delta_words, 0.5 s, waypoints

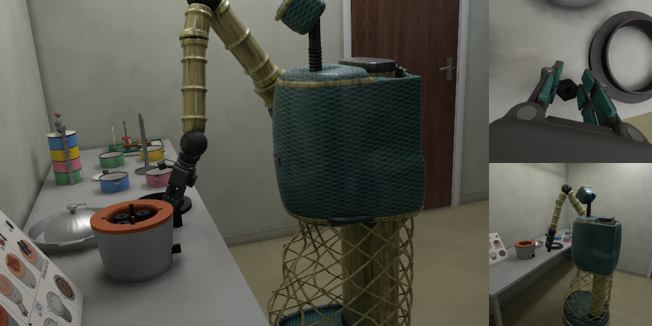R -289 562 1537, -44 89 9, 19 0 98, 35. Base. Camera 639, -2 27 96, 100 8 0

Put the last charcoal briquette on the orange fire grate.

R up 38 near 6 tipaway 0 close 10 B500500500
